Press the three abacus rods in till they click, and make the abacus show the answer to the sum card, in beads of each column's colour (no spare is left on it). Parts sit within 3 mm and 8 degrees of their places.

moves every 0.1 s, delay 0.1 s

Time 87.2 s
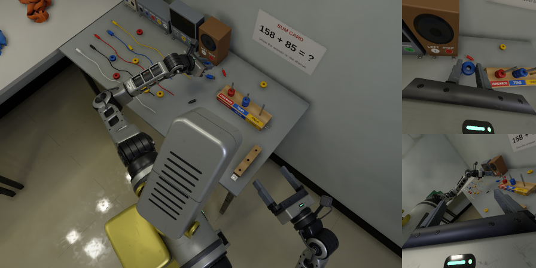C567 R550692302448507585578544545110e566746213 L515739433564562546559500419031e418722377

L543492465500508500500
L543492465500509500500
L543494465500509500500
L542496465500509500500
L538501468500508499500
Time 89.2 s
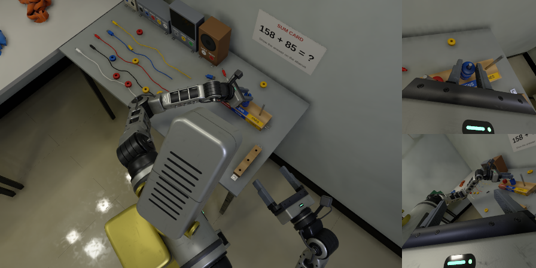C567 R550692302448507585578544545110e566746213 L552749402573562529537500407031e443736378

L500506500
hold
hold
hold
hold
L491497497
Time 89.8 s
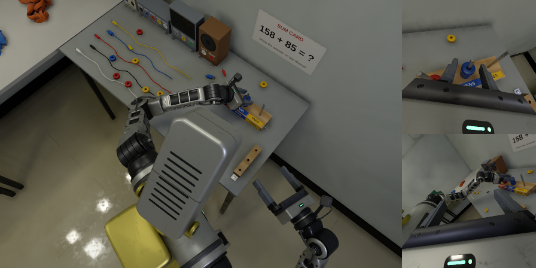C567 R550692302448507585578544545110e566746213 L552751402573562529537500407050e443737378

L481494494
L468495494500498500500
L458497497500496500500
L453501502500494501500
L453505506499493501500
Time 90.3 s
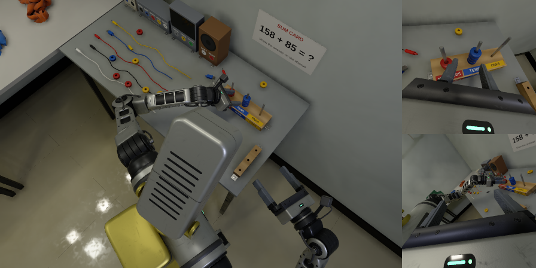C567 R550692302447507585578544545110e566746213 L534750401571562533542500409050e424729377

L454507507499492501500e460489481
L454507508499492501500e466511467
L451508510499492501500e469519459
L447509511499491501500
L445509511500490502500
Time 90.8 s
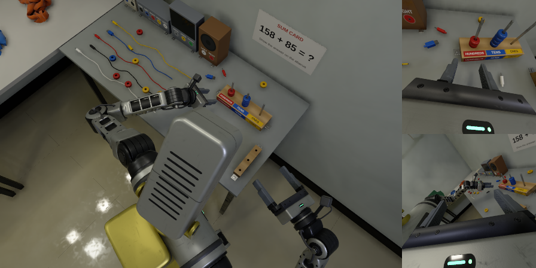C567 R550692302447507585578544545110e566746213 L507753405565563542555499416050e404730360

L444509510500490502500
L444509511499490501500
L445509511499490501500
L445509511499491502500e488504457
L445509510500491502500e498514455
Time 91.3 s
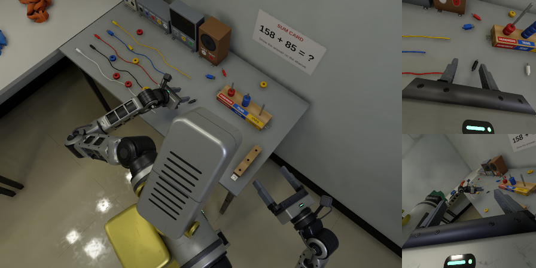C567 R550692302447507585578544545110e566745213 L477758411555566552569500427050e392731336

L447508509500491501500e502515460
L453507508499492501500e504512469
L462507506499493501500e503506479
L474505505500495500500e502504487
L485502503500497500500e503505493
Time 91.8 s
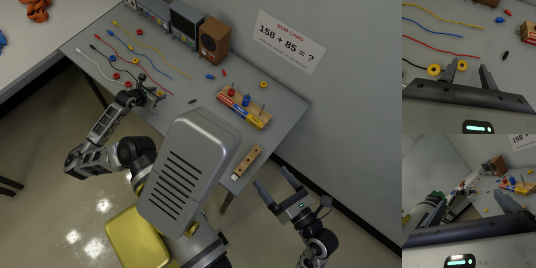C567 R550692302448507585578544545110e566746213 L454761414547567558578500437050e393736320

L494501501e503504497
Le502501500
hold
hold
L502505503
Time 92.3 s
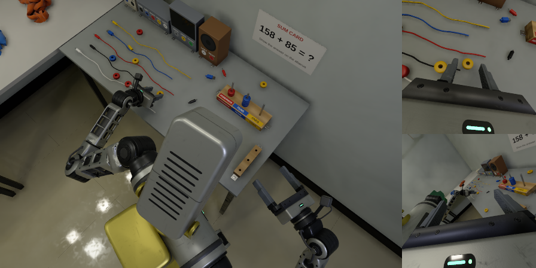C567 R550692302448507585578544545110e566746213 L453762415546567558579500438050e394737320

L505510505
L507514508
L507516509
L506513507
L503509504500500501500
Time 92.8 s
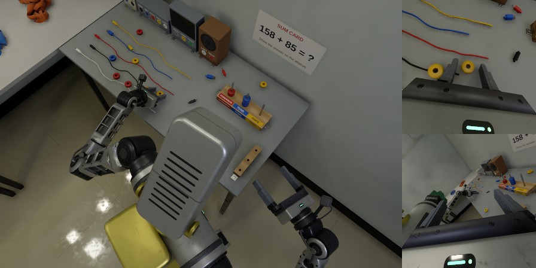C567 R550692302448507585578544545110e566746213 L456769419546567558578500438050e397740323

L501504502
hold
L500500500
L500500500500500500460
L500500500500500500460
L500500500500500500464
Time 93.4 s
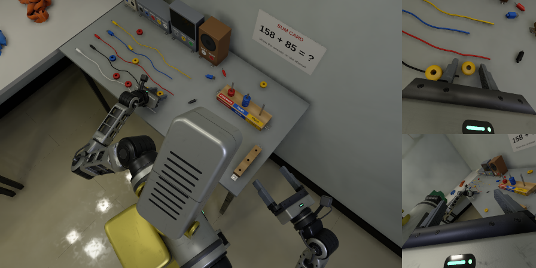C567 R550692302448507585578544545110e566746213 L456770419546567558578501438031e397741324

hold
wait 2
L501491500500501500500
L504481499500503500500
L516476495500505500500
L531475492500506500500
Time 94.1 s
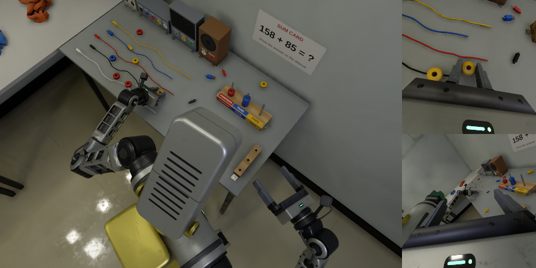C567 R550692302448507585578544545110e566746213 L458765419547567557577501436031e396739326

L543478489500506500500
L549484487500507500500
L551487487500507499500
L552487486500507499500
L552486486500507500500
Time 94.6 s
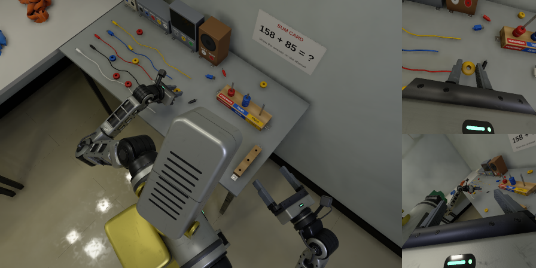C567 R550692302448507585578544545110e566746213 L483755412554567551568500427031e402741341

L551487486500506500500e520497541
L551487486500506500500
L552487486499507500500
L552486486499507499500
L551487486500507499500
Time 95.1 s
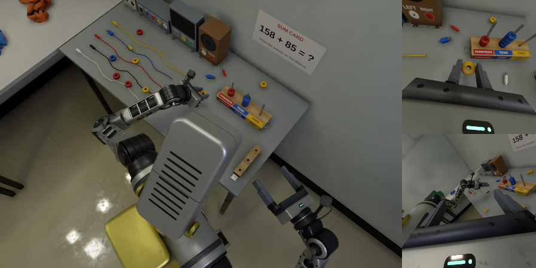C567 R550692302448507585578544545110e566746213 L511747404560567544559500419031e417738364

L551487486500507500500
L552487486500507500500e551503522
L552486486500507499500e556507514
L553486485500507499500
L552487485500508500500
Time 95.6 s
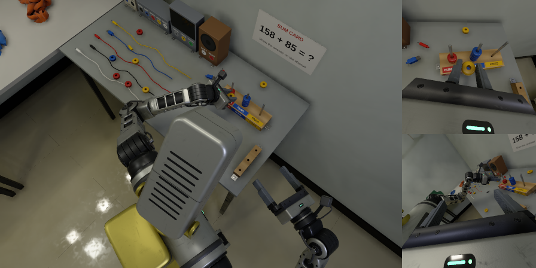C567 R550692302448507585578544545110e566746213 L539740397565567536549501413031e444739376

L551488486500508500500
L547494487500507499500
L540500489499505499500
L529504492499503499500
L518505495500502499500
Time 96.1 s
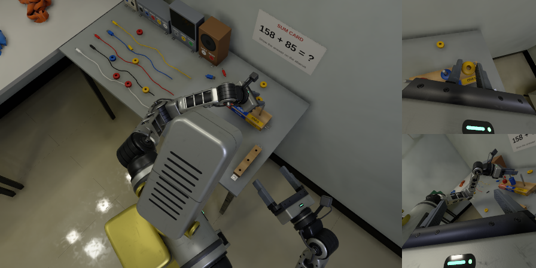C567 R550692302448507585578544545110e566746213 L564737390568567528538500407031e467739375

L508503498
L502501499
hold
L500500500
L500501500
L500504500
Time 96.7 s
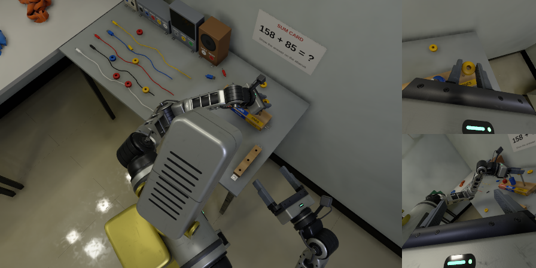C567 R550692302448507585578544545110e566746213 L568738389569567527537500407031e468739375

L499509500
L499516501
L500521501
L500529500
L500535499
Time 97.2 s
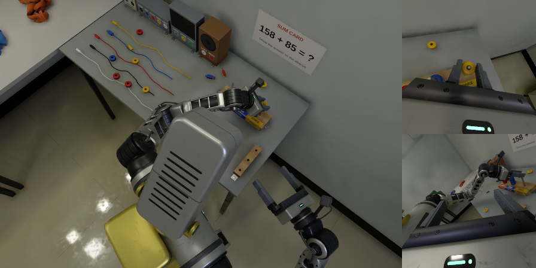C567 R550692302448507585578544545110e566746213 L567746389569567527537500407031e464743372

L499534500
L500529500
L500520500
L500513500500500501519
L500506500
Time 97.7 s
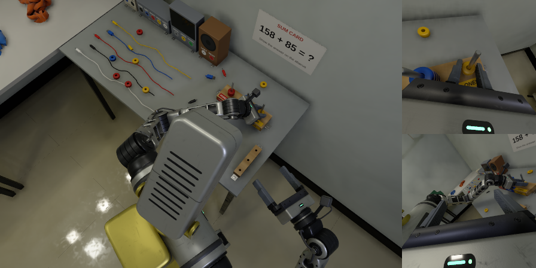C567 R550692302448507585578544545110e566746213 L567761389569567527537500407031e461747369

L500502500500500500500
hold
hold
hold
L491497496
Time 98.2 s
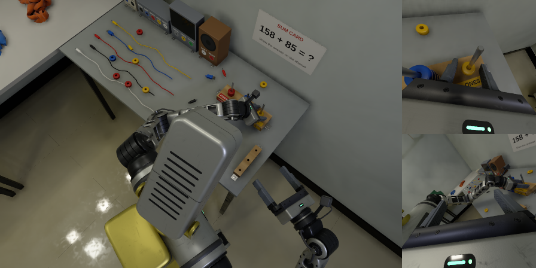C567 R550692302448507585578544545110e566746213 L567762389569567527537500407050e461747369

L481494492
L471493487500503500500
L464493483500507500500
L458496478500512500500
L454499475500517500500
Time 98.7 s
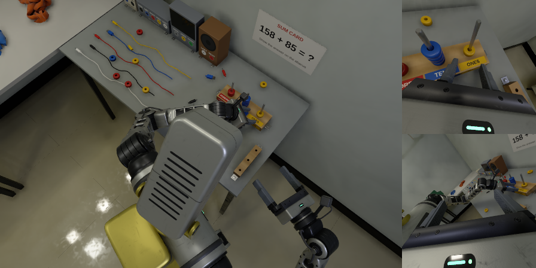C567 R550692302447507585578544545110e566746213 L550759381571567521527500404050e442744371

L452501473500519500500e439470506
L452501472500519500500e442461505
L459501476499516500500
L466501480499514500500
L469502483500512500500
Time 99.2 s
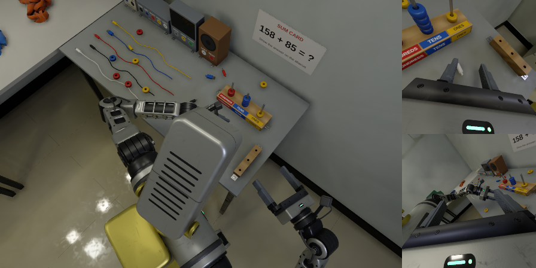C567 R550692302447507585578544545110e566746213 L527760368574567497496500400050e414723374

L471502483500511500500e475459500
L474502484500511500500e479476492
L475502485500510501500e478496482
L474503486500510501500e475509473
L469503484500511500500e473517461
